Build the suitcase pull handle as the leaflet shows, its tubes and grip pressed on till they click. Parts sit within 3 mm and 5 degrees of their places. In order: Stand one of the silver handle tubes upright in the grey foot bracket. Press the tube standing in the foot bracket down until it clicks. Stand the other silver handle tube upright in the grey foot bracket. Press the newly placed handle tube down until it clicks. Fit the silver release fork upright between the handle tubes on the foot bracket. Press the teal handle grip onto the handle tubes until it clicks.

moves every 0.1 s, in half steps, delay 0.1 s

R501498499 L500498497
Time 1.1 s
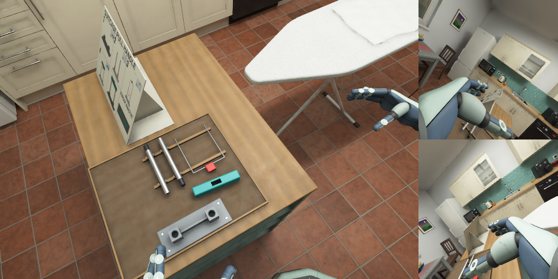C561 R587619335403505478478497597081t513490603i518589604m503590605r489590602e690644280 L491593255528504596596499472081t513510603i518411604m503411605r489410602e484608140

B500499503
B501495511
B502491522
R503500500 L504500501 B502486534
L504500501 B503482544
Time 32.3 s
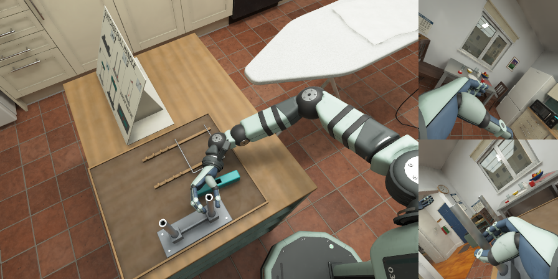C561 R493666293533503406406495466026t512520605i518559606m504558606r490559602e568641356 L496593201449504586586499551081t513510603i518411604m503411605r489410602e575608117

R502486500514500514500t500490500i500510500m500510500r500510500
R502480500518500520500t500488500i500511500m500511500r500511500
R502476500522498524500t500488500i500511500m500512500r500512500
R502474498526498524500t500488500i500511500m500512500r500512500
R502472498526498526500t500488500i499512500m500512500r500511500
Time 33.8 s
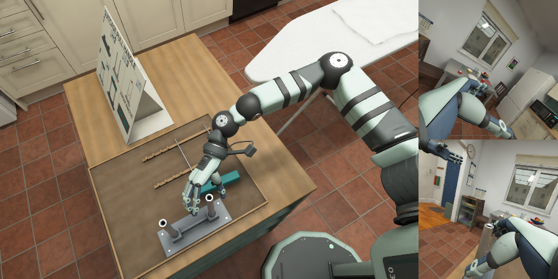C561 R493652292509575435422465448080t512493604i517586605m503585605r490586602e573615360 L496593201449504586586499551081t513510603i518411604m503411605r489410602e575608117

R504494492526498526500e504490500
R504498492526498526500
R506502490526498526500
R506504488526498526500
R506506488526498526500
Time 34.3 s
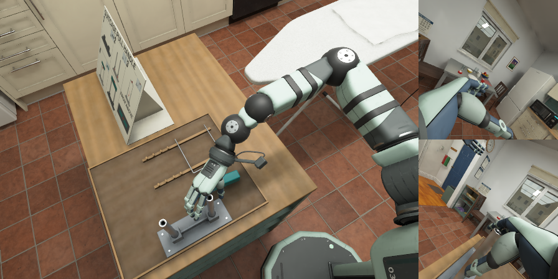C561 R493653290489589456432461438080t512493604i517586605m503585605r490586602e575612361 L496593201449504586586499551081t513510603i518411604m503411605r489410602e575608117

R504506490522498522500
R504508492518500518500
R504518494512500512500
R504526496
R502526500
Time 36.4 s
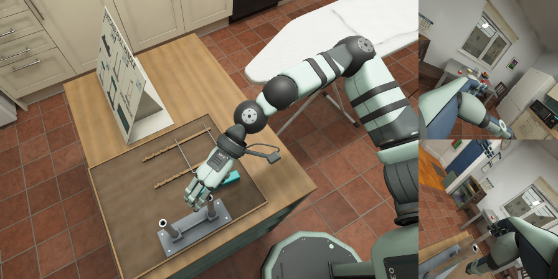C561 R494637295474594476436465432072t512497604i517583606m504581605r490582602e579604360 L497593201449504586586499551081t513510603i518411604m503411605r489410602e575608117

R506530594518520496500t500511500i500490499m500489500r500489500
R506550586520520496500t500506500i500490500m500490500r500489500
R504566576522522496500t500506500i500494500m500495500r500495500
R504580562520522496500t500504500i500494500m500496500r500496500e510528508
R504588552520520496500i500498500m500500501e504528506
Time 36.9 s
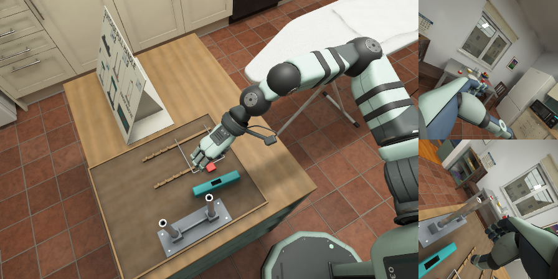C561 R494652321476597500421480442046t512510604i517569605m504568605r490568602e587610364 L496593201449504586586499551081t513510603i518411604m503411605r489410602e574608117

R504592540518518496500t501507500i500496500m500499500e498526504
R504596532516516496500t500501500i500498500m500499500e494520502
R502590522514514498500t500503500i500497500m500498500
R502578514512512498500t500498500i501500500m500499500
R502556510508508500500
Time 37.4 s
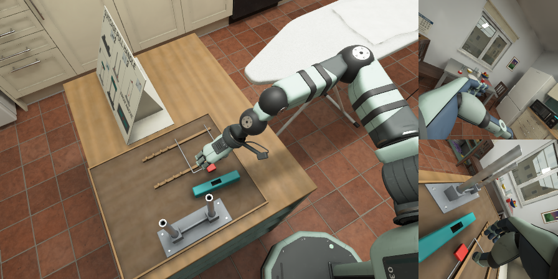C561 R495677329481597517413491452039t513514604i517565605m504566605r490567602e585615364 L496593201449504586586499551081t513510603i518411604m503411605r489410602e574608117

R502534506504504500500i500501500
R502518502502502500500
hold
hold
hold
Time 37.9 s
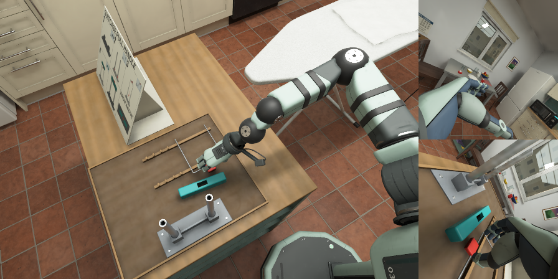C561 R495682330481596519412492454041t513513604i518566605m504566605r490567602e584615364 L496593201449504586586499551081t513510603i518411604m503411605r489410602e574608117

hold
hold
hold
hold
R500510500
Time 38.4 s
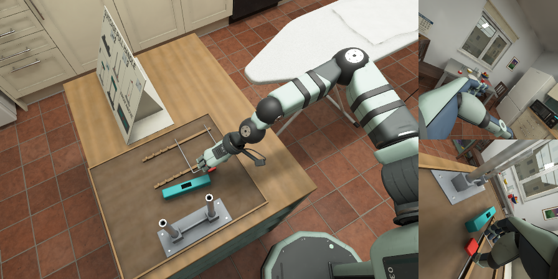C561 R495682330481596519412492454041t513513604i518566605m504566605r490567602e584615364 L496593201449504586586499551081t513510603i518411604m503411605r489410602e574608117

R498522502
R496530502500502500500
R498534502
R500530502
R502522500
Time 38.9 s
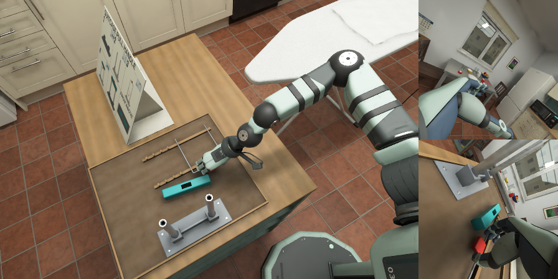C561 R494689331481596519411492455041t513513604i517566605m504566605r490567602e581617364 L496593201449505586586499551081t513510603i518411604m503411605r489410602e574608117

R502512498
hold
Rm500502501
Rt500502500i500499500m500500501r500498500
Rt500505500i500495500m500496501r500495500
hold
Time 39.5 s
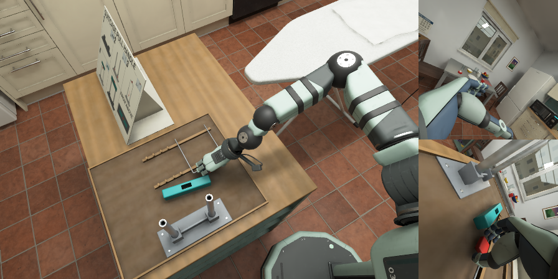C561 R493690331480596519411491455040t513513604i517566605m503565604r490566602e581617364 L496593201449504586586499551081t513510603i518411604m503411605r489410602e574608117

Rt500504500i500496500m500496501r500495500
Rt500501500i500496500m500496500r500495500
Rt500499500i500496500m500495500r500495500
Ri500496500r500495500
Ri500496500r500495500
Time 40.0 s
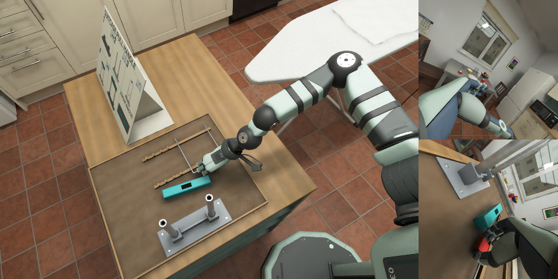C561 R493690330480596519411491455033t513516605i517559605m503562605r490559602e581617363 L496593201449504586586499551081t513510603i518411604m503411605r489410602e574608117

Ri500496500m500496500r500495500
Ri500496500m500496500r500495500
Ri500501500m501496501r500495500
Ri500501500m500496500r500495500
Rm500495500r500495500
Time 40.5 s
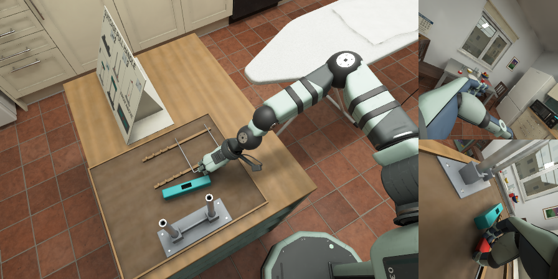C561 R493691331481596519411491455030t513514605i517556605m503557605r490552602e581617363 L496593201449504586586499551081t513510603i518411604m503411605r489410602e574608117

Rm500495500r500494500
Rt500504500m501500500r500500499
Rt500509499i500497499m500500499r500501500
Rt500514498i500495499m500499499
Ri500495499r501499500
